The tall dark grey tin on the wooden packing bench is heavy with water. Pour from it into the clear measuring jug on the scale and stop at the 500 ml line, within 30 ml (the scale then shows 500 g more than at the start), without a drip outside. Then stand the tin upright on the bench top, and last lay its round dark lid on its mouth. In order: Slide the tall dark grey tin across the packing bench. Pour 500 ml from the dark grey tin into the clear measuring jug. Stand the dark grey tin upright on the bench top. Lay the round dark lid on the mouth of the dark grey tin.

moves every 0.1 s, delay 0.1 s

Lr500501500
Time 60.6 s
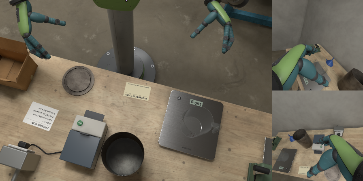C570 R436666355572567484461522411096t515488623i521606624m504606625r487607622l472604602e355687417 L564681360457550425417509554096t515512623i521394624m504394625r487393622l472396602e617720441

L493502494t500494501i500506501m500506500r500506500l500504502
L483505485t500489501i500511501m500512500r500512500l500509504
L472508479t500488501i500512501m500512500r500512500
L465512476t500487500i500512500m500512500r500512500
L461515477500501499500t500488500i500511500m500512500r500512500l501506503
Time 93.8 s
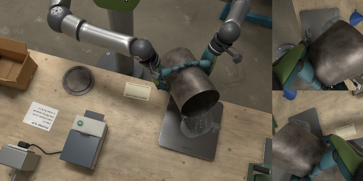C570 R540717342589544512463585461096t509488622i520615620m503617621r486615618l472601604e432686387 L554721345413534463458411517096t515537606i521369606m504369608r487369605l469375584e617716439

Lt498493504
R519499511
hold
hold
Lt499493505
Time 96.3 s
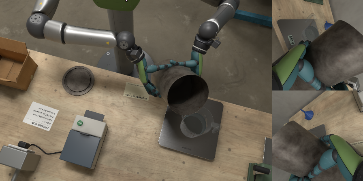C570 R527721340594531486470557424096t509487622i520615620m503617621r486614618l472601604e407698386 L541724341415524453449440562096t514537606i521369606m504369608r487369604l469374583e612734444

R493495500488502492500e490544504 L456489489486511502500
R496496499488502492500e494542506 L458490490486512502500
R497497499487502493500e497541507 L458492491487513502500
R497498498487502494500e499541508 L458493491487513503500t502492506
R498500498488502494500e502541509 L459495492487513503500
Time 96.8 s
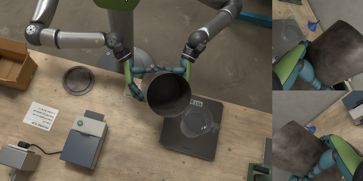C570 R514720335592523468461541417096t510487622i520615620m502617621r486614618l472601604e400714389 L529722334410518460456456579096t514536606i521369606m504369608r487369604l469374583e612731436

R499502497487502494500e504542511 L460497492487514503500
R500503496487502495500e507541513 L460499493488514503500r501511506
R500505495487503496500e509541514 L460500493488514503500
R501507495487503496500e510541516 L460503494488515504500l501501501
R501510494487502497500e512541519 L461506494488515504500i502530514
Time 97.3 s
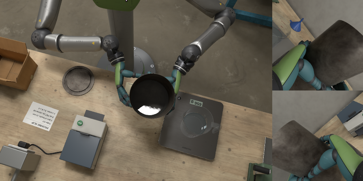C570 R503723330585514450448523418096t511487622i520615620m502617621r486614618l472601604e397734396 L517725326405511472470476592096t515536606i521369606m503369608r487369605l469375583e606739428

R502514493487501498500e514544523 L461511495488515504500t501492505
R503518493487501498500e515540524 L461515497489514504500t501492505m501530509
R505522493489499498500e515536524 L465519499491512504500l501500500e487505480
R506526493490497498500e513531524 L466523500492511503500l500500499e478522486
R509527493492495498500e511523519 L469524502494508502500
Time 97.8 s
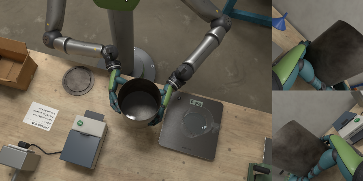C570 R494735326577505437437507423096t511486622i520615620m502616621r486614618l471600604e400756410 L508735319401505484484494599096t516537606i521369606m503369608r487369605l469375583e601741420

R510527495494494498500e512522520 L471526505496507502500
R513524497e513518516 L473524508
R515520498 L476521509i502530513m502530509r502510506
R517516499e513509508 L478517509
R518513499e516510509 L478514509
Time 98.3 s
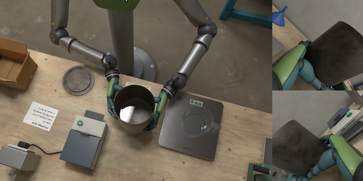C570 R490752324576501435435503424096t512486622i520615620m502616621r486613618l472600605e404769423 L504752317401504485485499599096t515537606i521370606m503369608r487370605l469374582e588759423

R519509499e515508506 L479510509i503530513
R519506499 L479507510
R519502500 L479503510t501491506r502510505
R517501500 Ll500500499
R517500499
